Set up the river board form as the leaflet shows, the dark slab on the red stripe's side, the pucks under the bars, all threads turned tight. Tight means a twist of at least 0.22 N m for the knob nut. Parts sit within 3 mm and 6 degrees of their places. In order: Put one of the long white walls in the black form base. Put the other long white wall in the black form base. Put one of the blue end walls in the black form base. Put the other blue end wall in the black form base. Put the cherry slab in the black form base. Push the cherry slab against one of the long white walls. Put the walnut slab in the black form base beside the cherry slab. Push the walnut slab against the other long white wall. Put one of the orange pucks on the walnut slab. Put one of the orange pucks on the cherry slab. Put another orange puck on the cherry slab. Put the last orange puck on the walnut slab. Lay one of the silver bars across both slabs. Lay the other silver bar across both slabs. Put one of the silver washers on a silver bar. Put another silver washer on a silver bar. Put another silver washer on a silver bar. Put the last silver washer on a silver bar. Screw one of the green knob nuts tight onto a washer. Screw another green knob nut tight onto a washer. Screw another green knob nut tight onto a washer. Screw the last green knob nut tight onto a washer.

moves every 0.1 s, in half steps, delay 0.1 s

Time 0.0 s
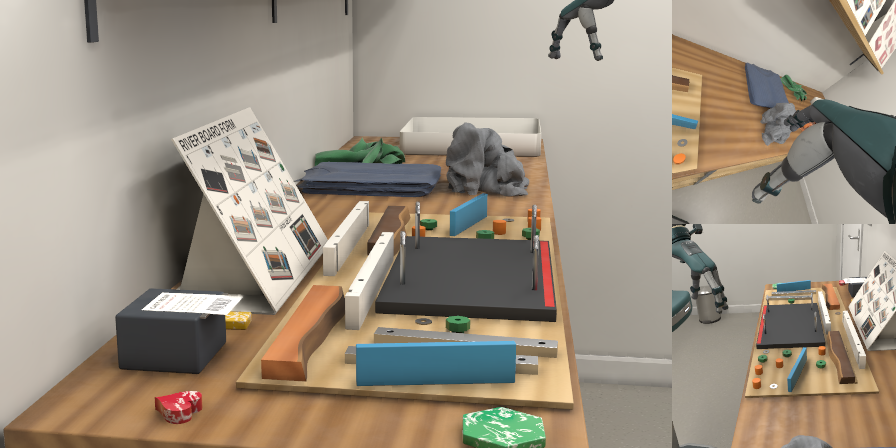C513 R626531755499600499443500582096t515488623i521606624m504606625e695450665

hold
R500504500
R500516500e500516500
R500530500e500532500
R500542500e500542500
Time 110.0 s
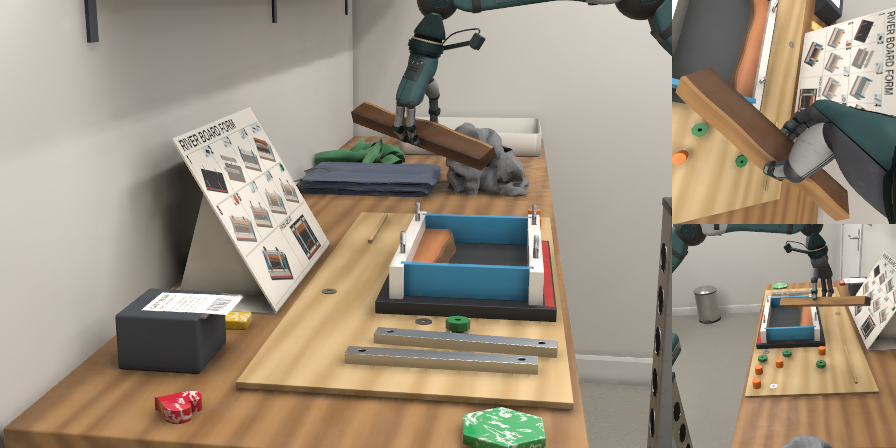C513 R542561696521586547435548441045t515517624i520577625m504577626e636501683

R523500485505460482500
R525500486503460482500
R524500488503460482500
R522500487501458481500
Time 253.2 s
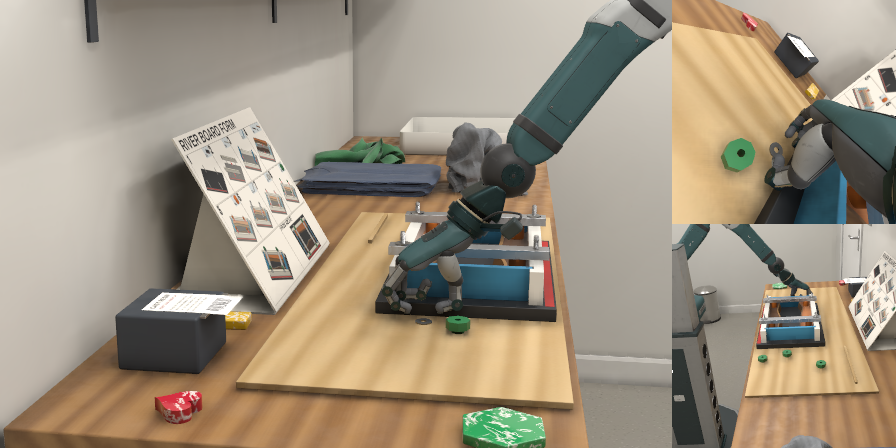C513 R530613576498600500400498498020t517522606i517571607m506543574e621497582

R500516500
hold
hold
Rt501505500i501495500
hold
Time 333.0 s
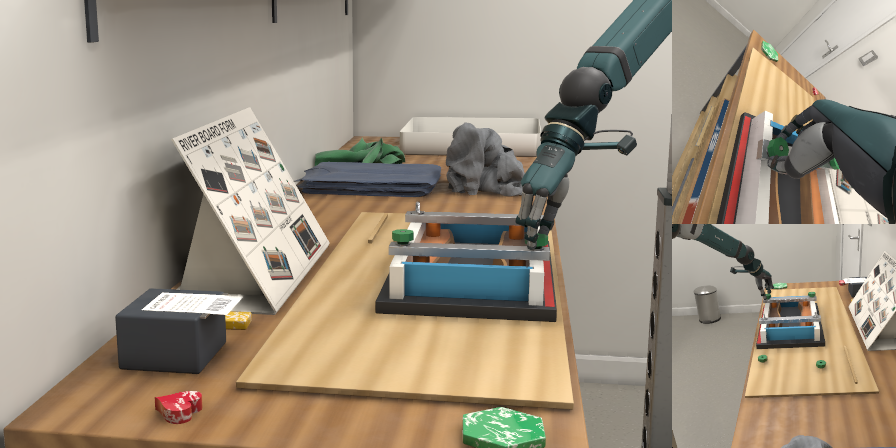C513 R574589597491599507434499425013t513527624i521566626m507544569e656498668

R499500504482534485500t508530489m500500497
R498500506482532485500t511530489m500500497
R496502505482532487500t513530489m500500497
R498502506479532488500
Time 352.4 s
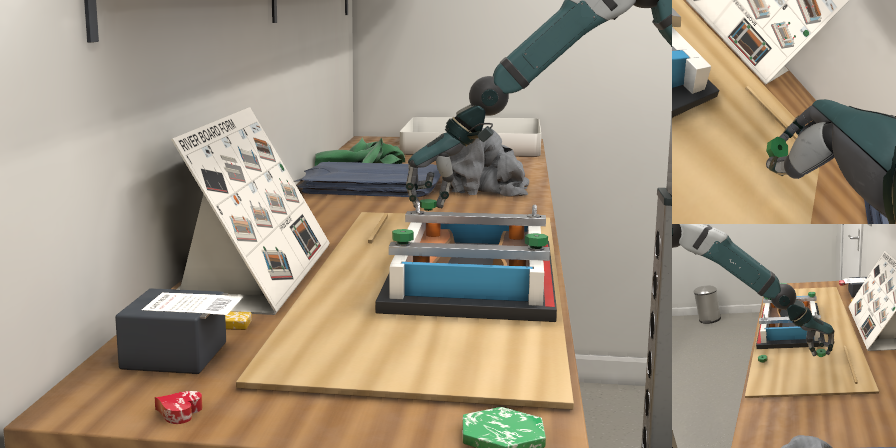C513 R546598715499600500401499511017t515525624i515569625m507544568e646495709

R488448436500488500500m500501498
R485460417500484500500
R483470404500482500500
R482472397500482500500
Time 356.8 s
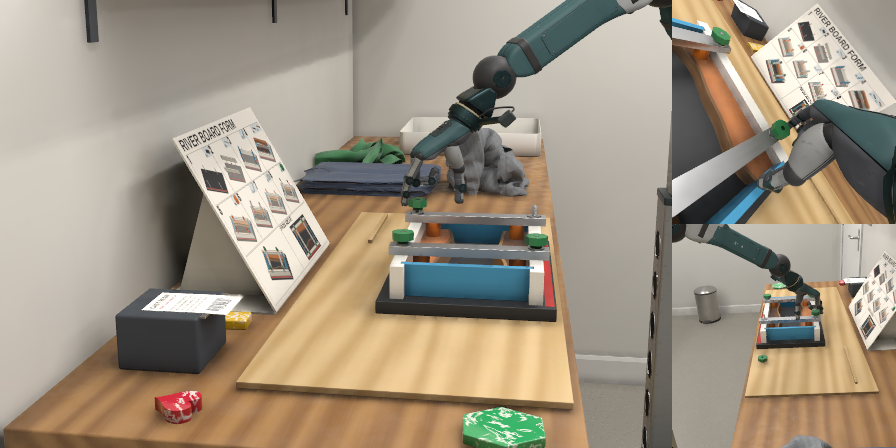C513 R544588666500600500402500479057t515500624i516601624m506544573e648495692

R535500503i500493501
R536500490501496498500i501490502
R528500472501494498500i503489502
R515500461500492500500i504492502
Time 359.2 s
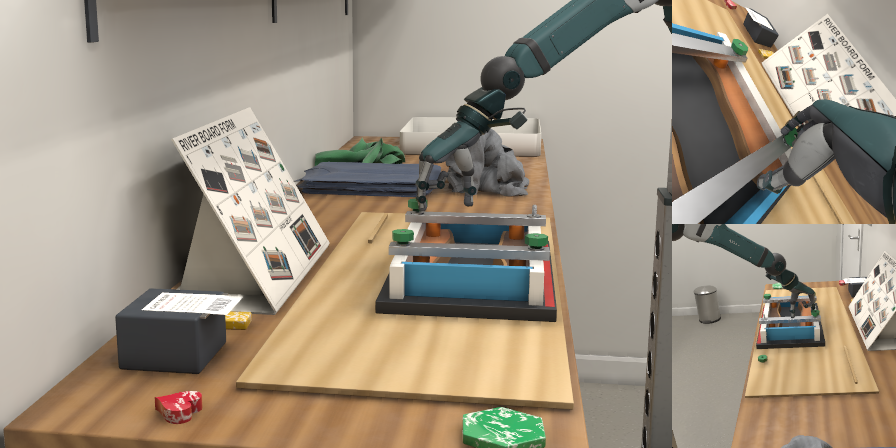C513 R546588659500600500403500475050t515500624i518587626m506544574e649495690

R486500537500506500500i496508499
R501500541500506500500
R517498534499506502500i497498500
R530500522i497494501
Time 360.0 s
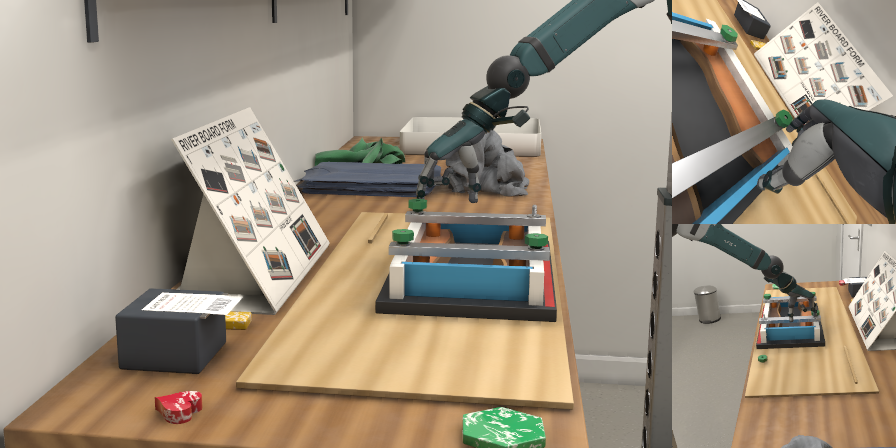C513 R551588667500600500402500479054t515500624i511594625m506544574e652492693

R496500460i504498500
R479500464500494500500i503502500
R468500477i502505500
R463500490500500500500i501508500
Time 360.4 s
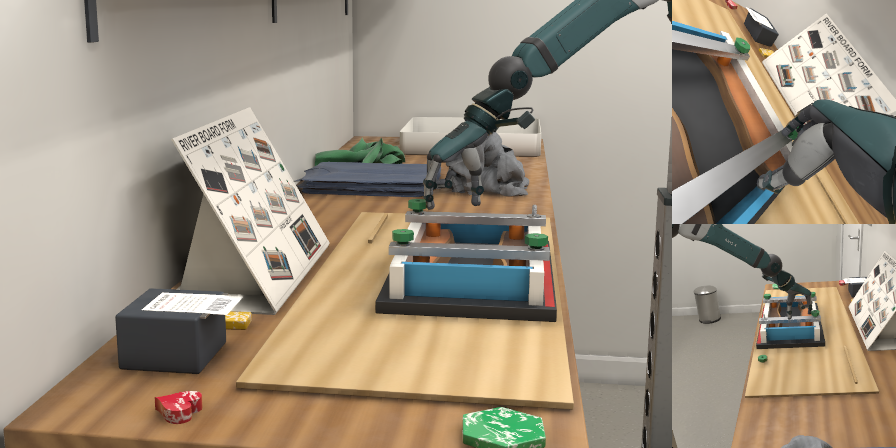C513 R550588660500600500403500475048t515500624i516584626m506544574e652493691

R475502499i499511499
R489500502i499510499
R497498503i498508499
hold
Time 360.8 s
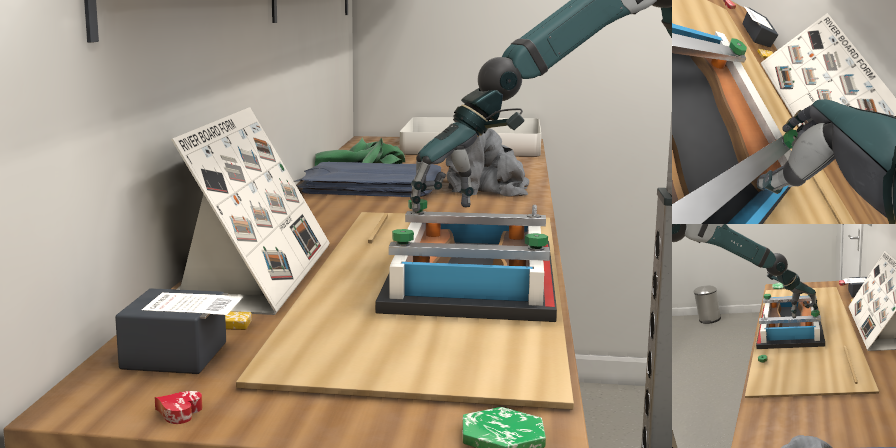C513 R546588659500600500403500475054t515500624i518594625m506544574e648495690

Ri497502499
Ri498499500
R495500507i499497500
R485500518500504500500i499496501
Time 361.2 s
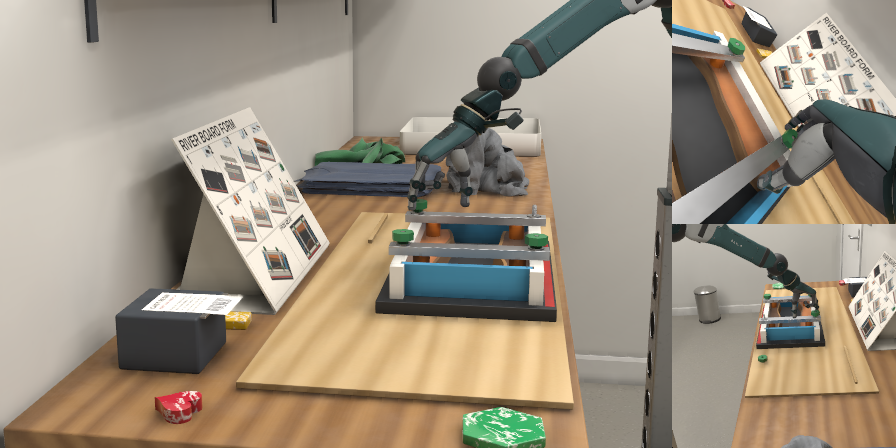C513 R545588659500600500403500475055t515500624i515598625m506544574e648495690

R484500530500506500500i499495501
R496502537500506500500i499495501
R514500535500506500500
R528500528i499493501
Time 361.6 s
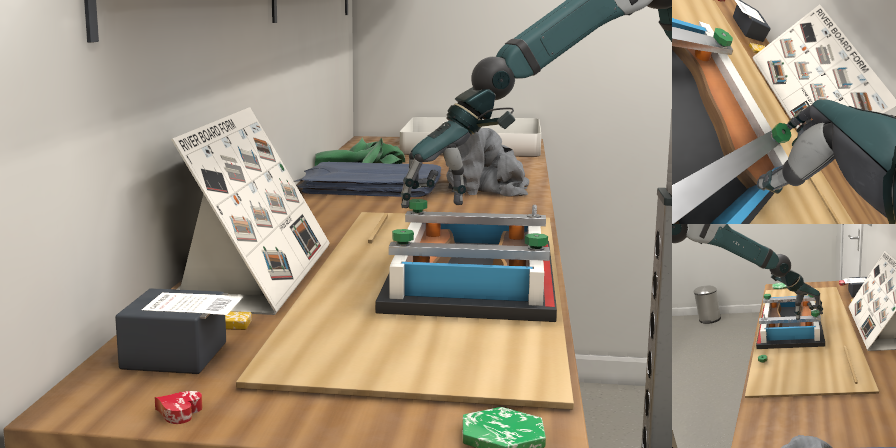C513 R543588665500600500402500479055t515500624i515597625m506544574e647496691

R537500514i500492501
R541500499500498500500i501491501
R537500482500494500500i502492501
R528500466501492498500i503495500
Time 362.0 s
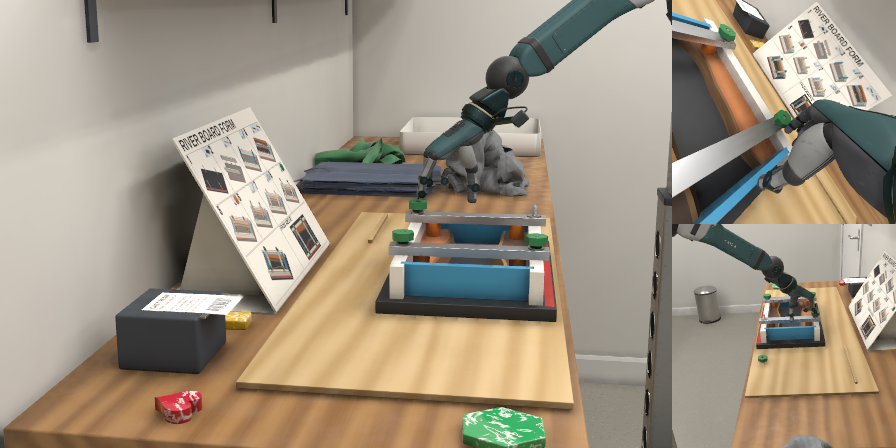C513 R550588667500600500402500479052t515500624i513591625m506544574e652492693

R509500459501492498500i501501500
R488502459500494500500i500504500
R469502469500496500500i500505500
R459500489500500500500
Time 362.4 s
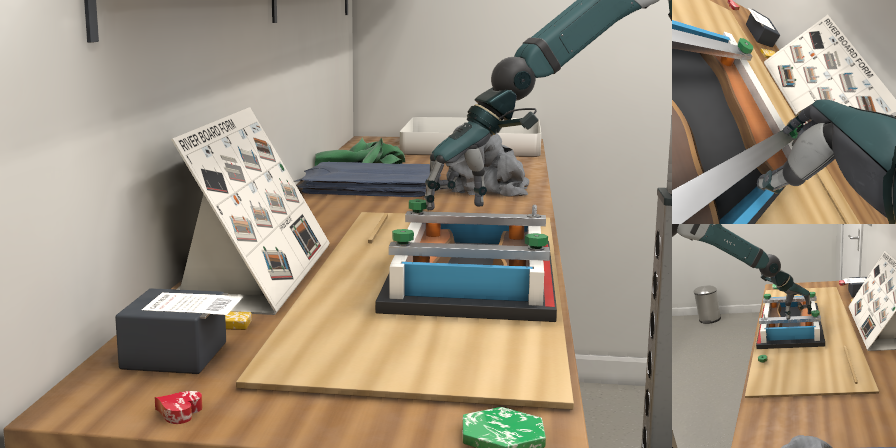C513 R551588659500600500403500474052t515500624i515591626m506544574e653492691

R460500508500504500500
R467500524500506500500i499503499
R480500535500506500500i498503499
R497500542499508502500i497501499
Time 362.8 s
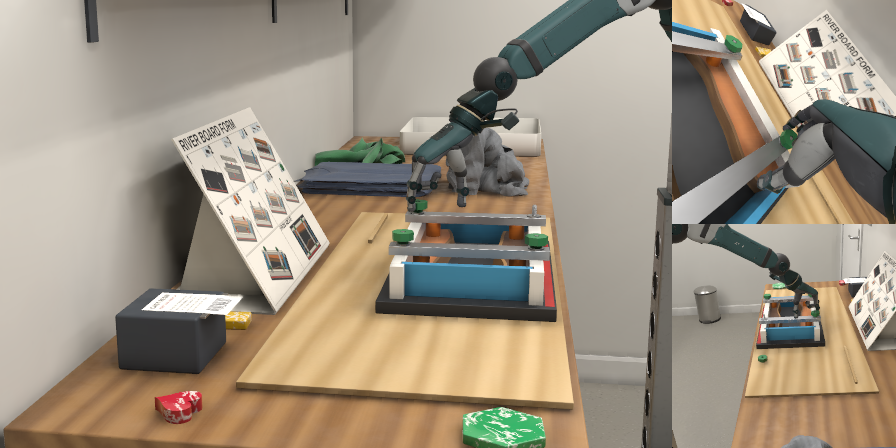C513 R543589661501600500403501476054t515500624i517595625m506544574e647496690

R513498539i497498500
R526498532500504500500
R537500516i499493502
R540500501500500500500i500492502
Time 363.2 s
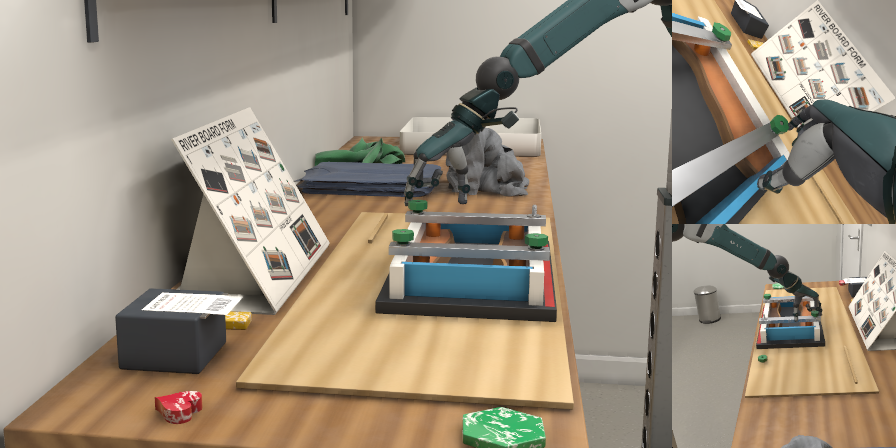C513 R546588668500600500402500480056t515500624i513599624m506544574e649494693

R539500483500496500500i502491502
R530500466500492500500i503493502
R512500457500492500500i504497501
R489502457501492498500i502501500
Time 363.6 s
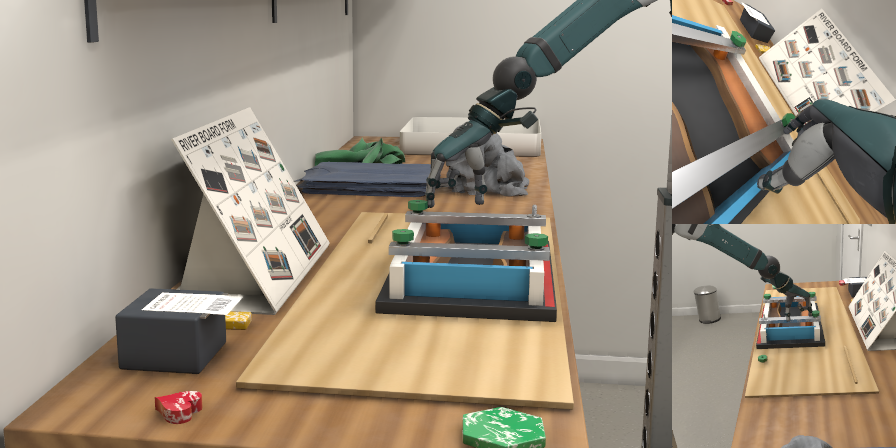C513 R553588663500600500403499477052t515500624i514590626m506544574e654491692

R471502470i500503499
R459500489500500500500
R461500507499504502500
R468500522499506502500i499503500
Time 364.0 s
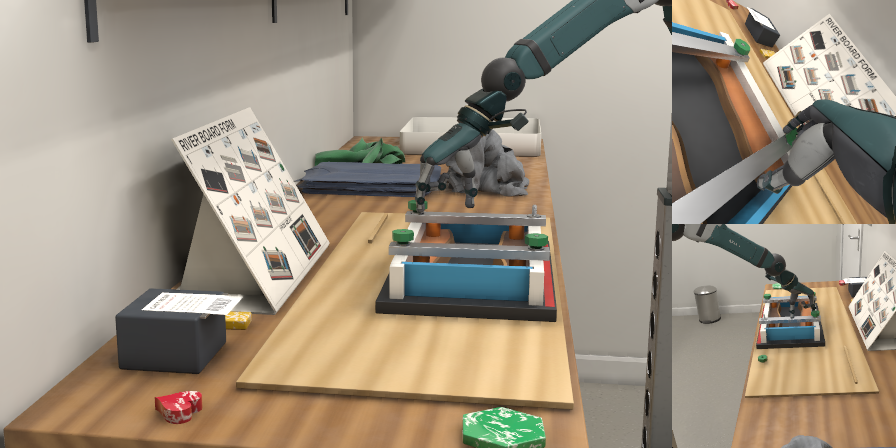C513 R546589659500600500403500474052t515500624i516591626m506544574e649494690

R480498535500506500500
R497500542500508500500
R513500539i498498500
R528500532500504500500i498496500
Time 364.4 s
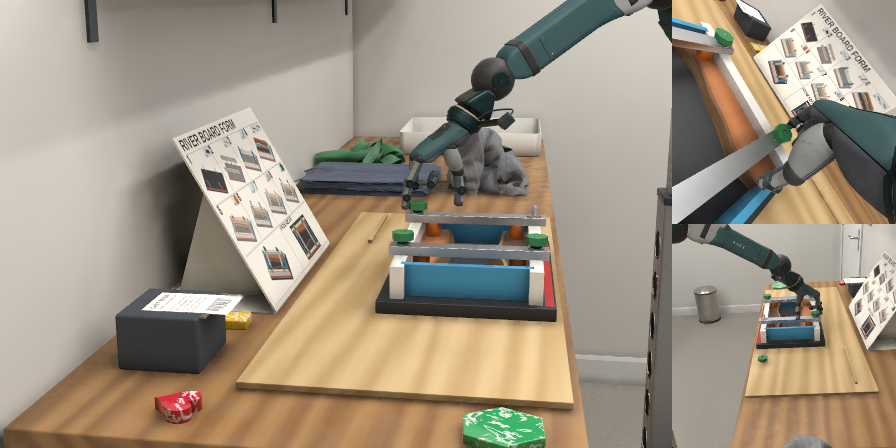C513 R543589664500600500402500479056t515500624i515598625m506544574e647496691

R539500517i499493500
R542498501500498500500i501491501
R539500483500496500500i502492501
R530500466500492500500i503494501
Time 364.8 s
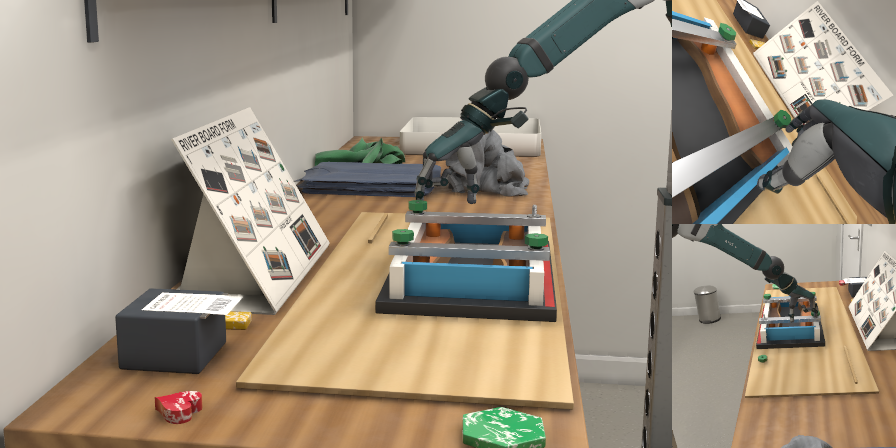C513 R550588668500600500402500479053t515500624i512593624m506544574e652492693

R510500457500492500500i503498501
R488500459501492498500i501502500
R470502471i500503500
R459500489500500500500i500503500
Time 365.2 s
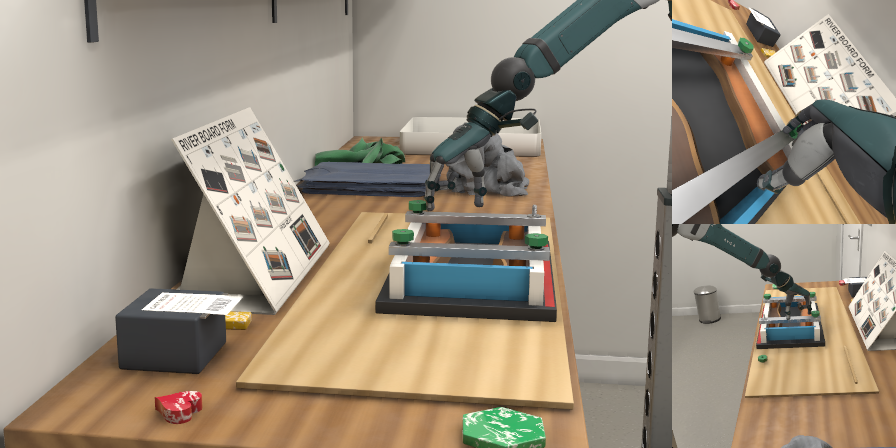C513 R551589659500600500403500474052t515500624i515591625m506544574e652492691

R461500507499504502500
R467498524499506502500i499505500
R480498535500508500500
R494500545500508500500i497506499
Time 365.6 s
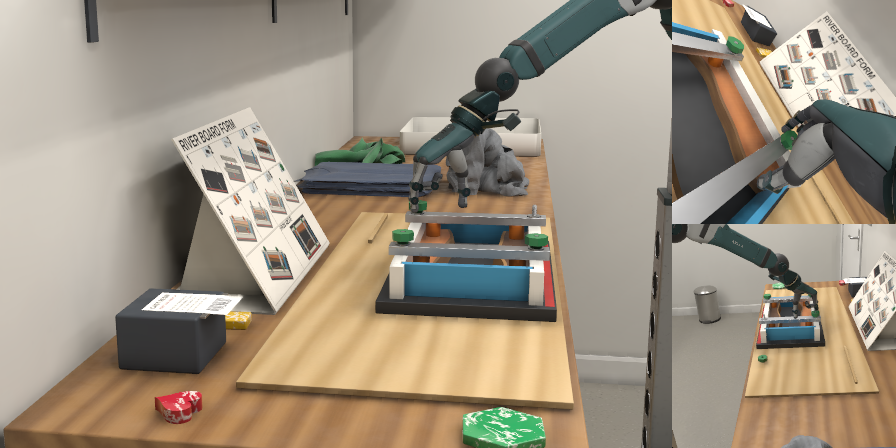C513 R544589660500600500403500476053t515500624i518593626m506544574e647496690

R511500543499508502500i496500499
R528500534i497496500
R529500520i498493501
Ri500493501
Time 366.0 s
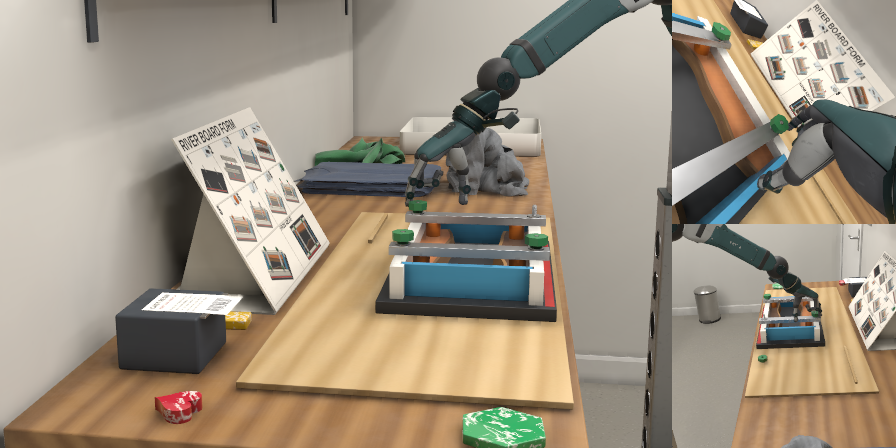C513 R546589668500600500402499480056t515500624i513599624m506544574e649494693

Ri501492501
Ri502495501
hold
Ri502499501
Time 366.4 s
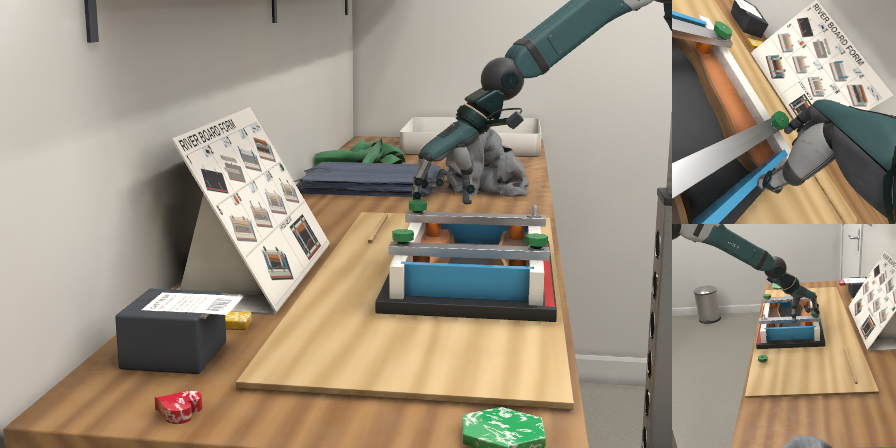C513 R547589668500600500402500480052t515500624i513591625m506544574e650493693

hold
Ri502500500
R501500496i502501500
hold
Ri502502500
hold
R501500498t500507500i501495500
R496500505506494500500t500513500i500489500
R488500510510488502500i500489500
R477500509514484503500t500511500i500489500
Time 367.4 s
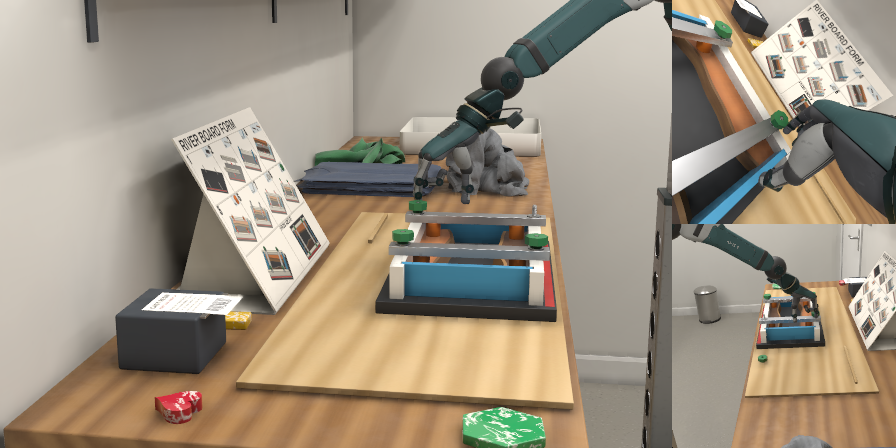C513 R547589669500600501402500479044t515506624i515587626m506544574e650493693

R470500499516480504500t500504500i500496500
R469500490515478506500t501517498i501484498m500500497
R472500485515476506500t500502500i500498500m501500500
R477500481514476508500t500503500i500494500m500500501
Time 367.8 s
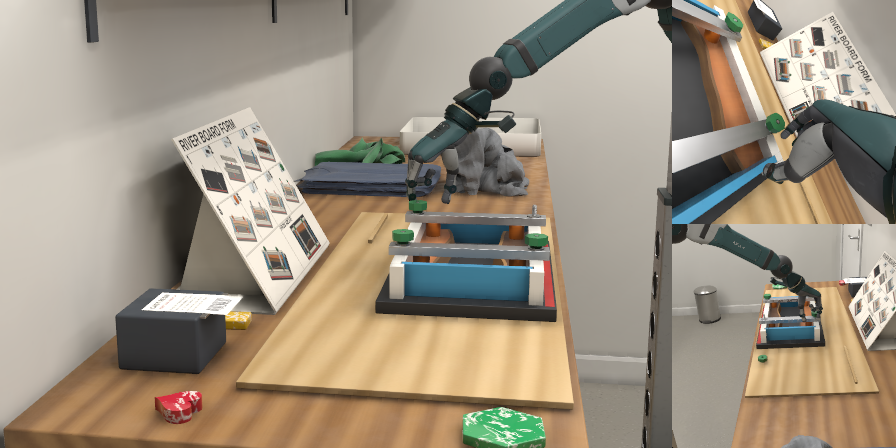C513 R541589669496599511406500465027t515517624i515575625m506544574e646496692

R481500476514478508500t500495501i500506501
R487502473512478507500i500504500
R492502469512476507500
R501500470514476509500
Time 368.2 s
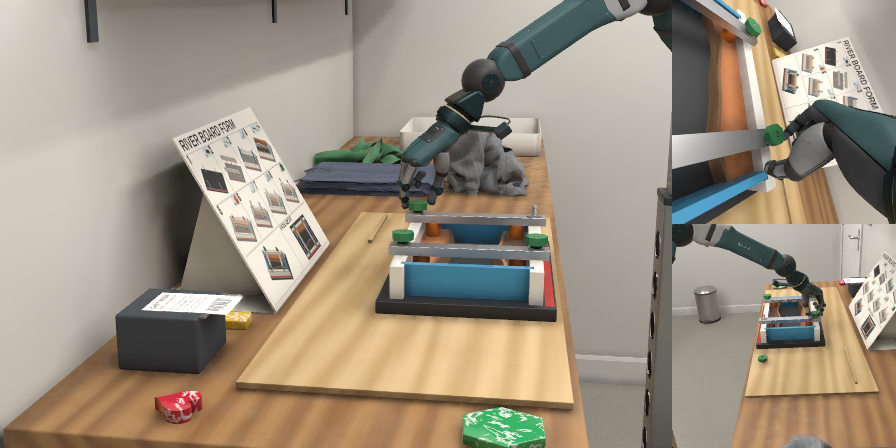C513 R536589665488597520414500449026t515519624i515575626m506543574e643499690

R504500474512478509500
R504500484506488507500i500499500
hold
hold
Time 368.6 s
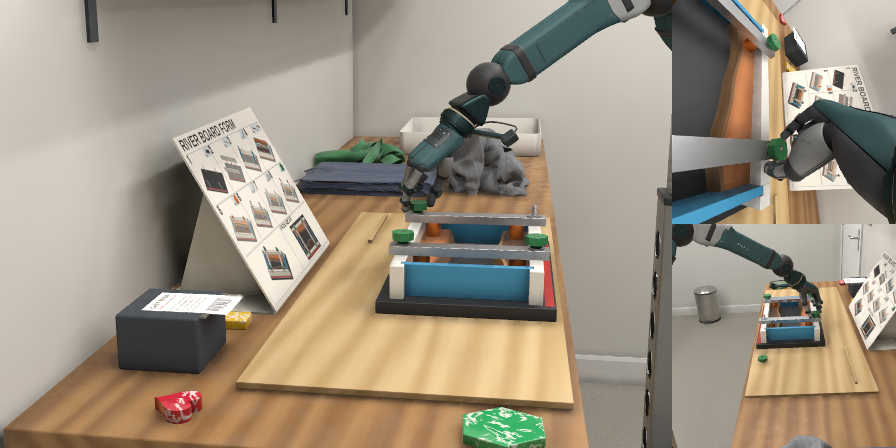C513 R536589660479594526422500437027t515518625i515576625m506544575e644499688

hold
Rt500506500i500495500
hold
Ri500495500
Rt500505500i500495500
